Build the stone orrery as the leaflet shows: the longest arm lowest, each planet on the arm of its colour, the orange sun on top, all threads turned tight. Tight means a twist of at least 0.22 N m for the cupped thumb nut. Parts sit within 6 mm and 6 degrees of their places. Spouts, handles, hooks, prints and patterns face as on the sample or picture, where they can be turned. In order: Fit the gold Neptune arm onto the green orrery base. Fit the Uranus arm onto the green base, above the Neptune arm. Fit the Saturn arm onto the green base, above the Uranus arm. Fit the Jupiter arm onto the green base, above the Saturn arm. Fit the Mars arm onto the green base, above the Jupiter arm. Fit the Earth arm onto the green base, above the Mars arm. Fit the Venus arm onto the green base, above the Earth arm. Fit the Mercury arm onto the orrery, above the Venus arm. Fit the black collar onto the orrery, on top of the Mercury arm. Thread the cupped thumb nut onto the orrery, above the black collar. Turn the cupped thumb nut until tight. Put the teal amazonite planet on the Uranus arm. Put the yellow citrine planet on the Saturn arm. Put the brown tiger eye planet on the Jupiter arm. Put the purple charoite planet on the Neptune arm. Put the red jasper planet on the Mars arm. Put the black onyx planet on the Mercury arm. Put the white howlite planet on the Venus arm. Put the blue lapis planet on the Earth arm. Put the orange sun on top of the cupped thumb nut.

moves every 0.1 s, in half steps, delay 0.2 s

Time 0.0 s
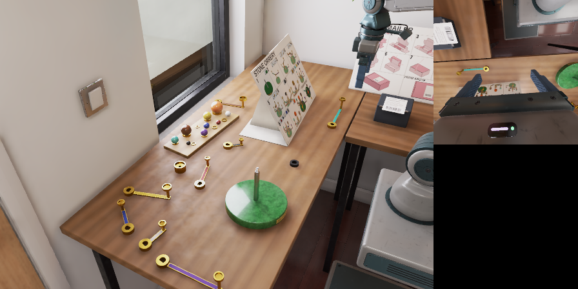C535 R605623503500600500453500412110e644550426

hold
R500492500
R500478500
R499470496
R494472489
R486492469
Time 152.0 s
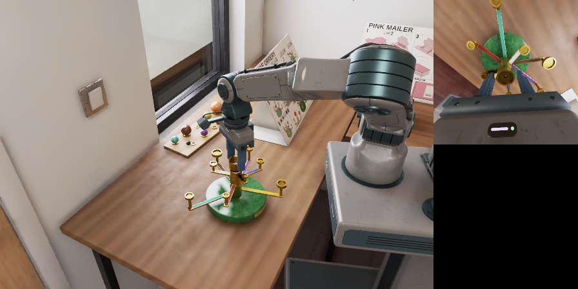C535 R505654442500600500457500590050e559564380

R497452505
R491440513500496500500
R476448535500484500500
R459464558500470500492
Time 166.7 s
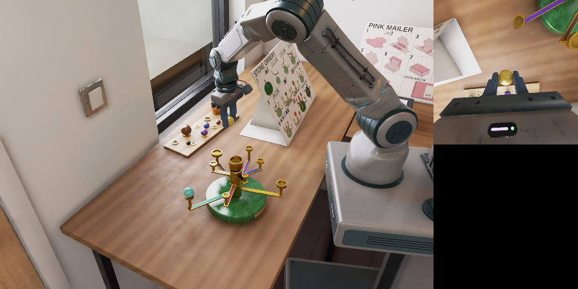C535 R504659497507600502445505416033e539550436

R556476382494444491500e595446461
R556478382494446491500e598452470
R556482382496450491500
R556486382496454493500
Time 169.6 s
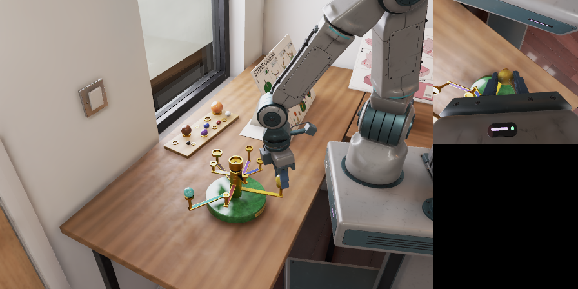C535 R536663432517598504520500402045e575533419

R500492500
R500478500
R497458505
R492438510
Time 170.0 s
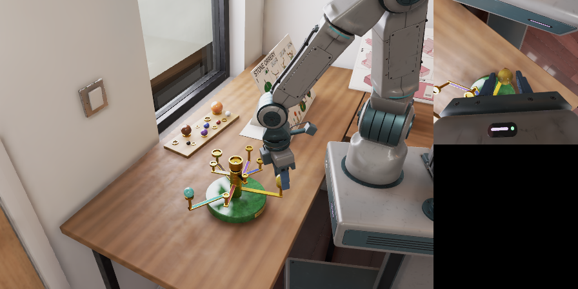C535 R536662432517598504520500402045e577533421

R477436531500504500500
R454448562501508502500
R432466586501512504510
R423482599503516503500e435520465
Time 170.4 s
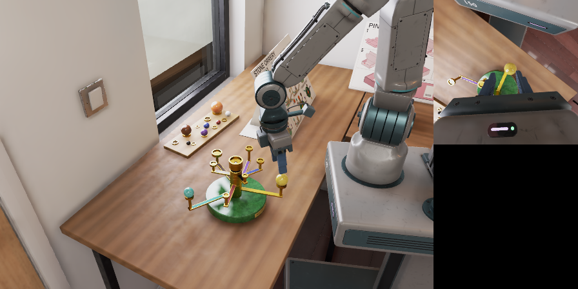C535 R531649439516599503517500401045e583529431

R420496604503520505500e413530461
R420504604503522505500
R420508604502524508500
R420512604502526508500
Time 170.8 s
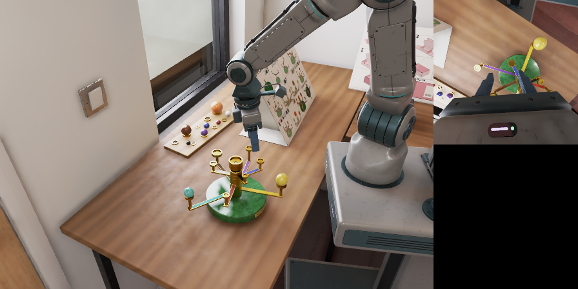C535 R514647460514599503503502400055e566535425

R419516602502528508500
R419520602502528508500
R419522602503528510500e409560540
R421526599503526510500
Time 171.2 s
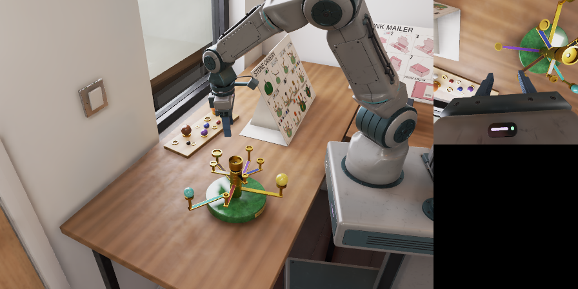C535 R496650483509600501483503402055e545546430

R420528597502526508500
R421532599500524508500
R423536599500522508500
R422540597500520506500
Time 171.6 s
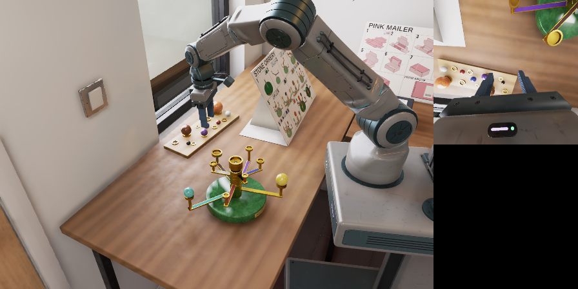C535 R479656504504600501465502406055e528560443

R428544587502516506500
R439548574501512504500e460584566
R456544553501508504500
R473536530
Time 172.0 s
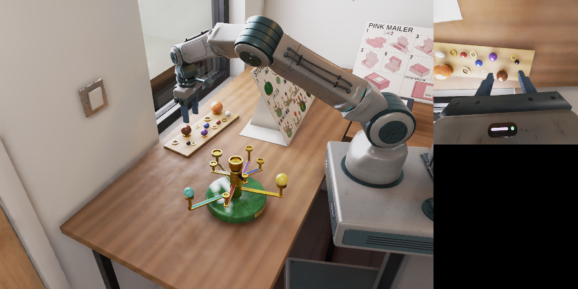C535 R465666523502600500454501411055e517578459

R487522512
R494508502
R498502499
hold
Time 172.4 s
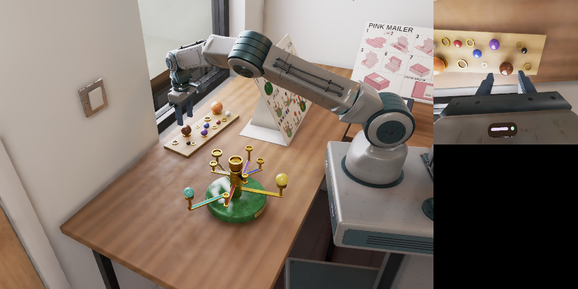C535 R461671527501600500452501412055e515584464

hold
R500514500
R500530500
R500546500
R500552500
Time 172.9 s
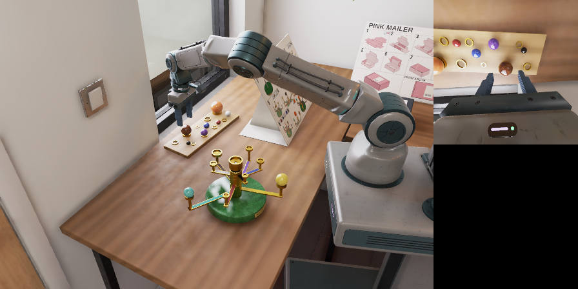C535 R461673527500600501452501412055e514586464

R502544499
R500526500
hold
R500502500
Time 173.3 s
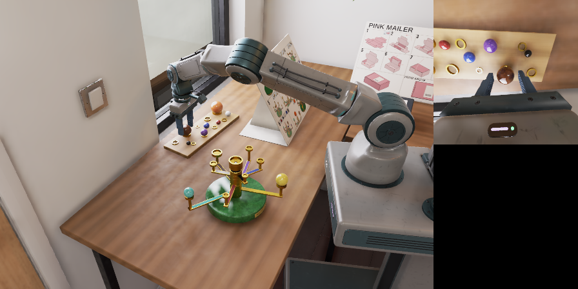C535 R461683527500600501452501412055e513590465

R500500500500500500460
R500500500500500500460
R500500500500500500461
hold
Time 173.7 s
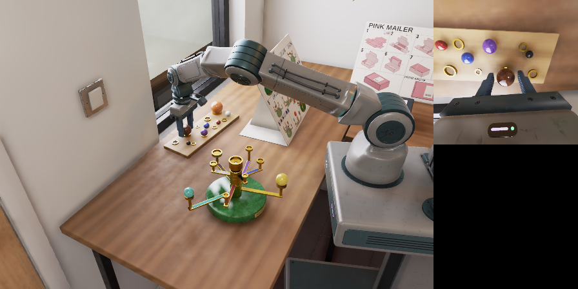C535 R461684527500600501452501412039e513590465

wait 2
R500486500
R501466498
R504436491500498500500e510466483
R509414481500496500500e515450471
R523404455500490500500
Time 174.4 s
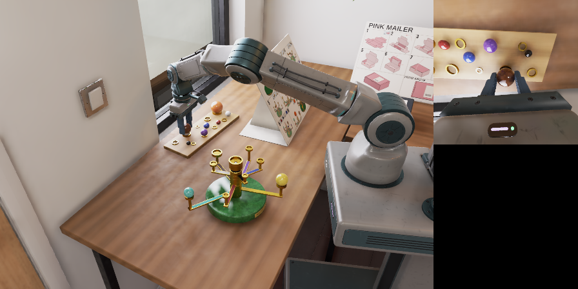C535 R461679527500600500452501412039e514586463

R537408428500486500500
R547424405499482498500
R552442391499480498500
R555460386499478498500e561422416
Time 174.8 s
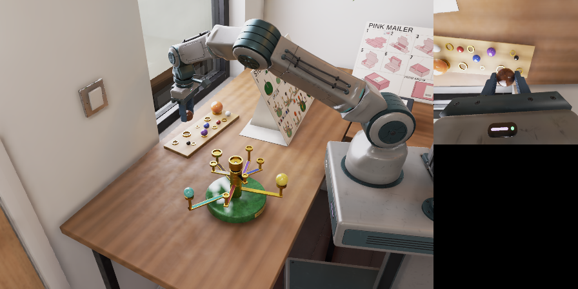C535 R467660515499600501460500409039e522568450

R558472381499478498500e566430419
R559484379499478498500e570438428
R558492381499480498500e573444438
R555500393499486498500e567456449
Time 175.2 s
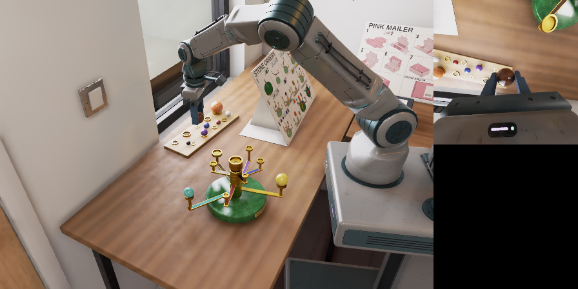C535 R479651491500600501475501403039e537552433

R546506409500490500500e555466459
R531510436498494501500
R519510462
R508508483
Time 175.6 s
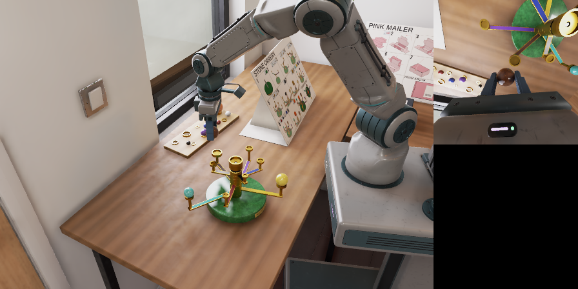C535 R490652470500600501485501401039e548544424

hold
hold
hold
R498512501
